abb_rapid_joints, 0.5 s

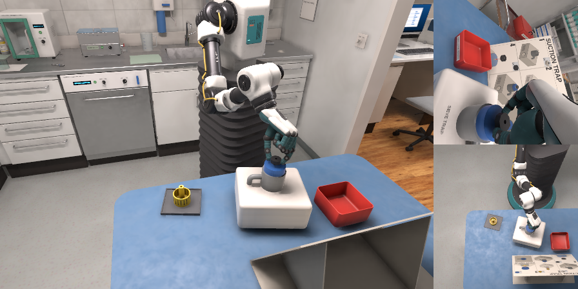R joints 31 16 99 20 -89 -35, 575 -326 194, 19 -31 -93, 85 52 0, 13, tips 17 27 124, 15 66 125, 7 45 63, -10 43 56, -22 42 51. Torso joints 452. Base. Camera 969 -798 623, -69 47 -55, 55 83 2
MoveAbsJ [31.4,16.3,99.4,19.8,-88.5,-34.9], vmax, fine, tool0;
g_MoveTo 13.3;
Set_thumb [16.6,26.8,124.2];
Set_index [15.4,65.6,125.4];
Set_middle [6.7,44.7,62.9];
Set_ring [-9.9,42.6,56.1];
Set_little [-21.7,42.0,50.9];
Set_torso [452.0];
Set_base [0.0,0.0,0.0];

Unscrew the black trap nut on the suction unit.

MoveAbsJ [36.3,32.6,86.7,70.7,-93.2,-92.9], vmax, fine, tool0;
g_MoveTo 0.0;
Set_thumb [14.0,41.1,121.2];
Set_index [17.3,51.5,121.3];
Set_middle [6.7,44.5,63.1];
Set_ring [-10.0,42.8,55.9];
Set_little [-21.3,42.0,50.8];
Set_base [0.0,-0.1,0.0];
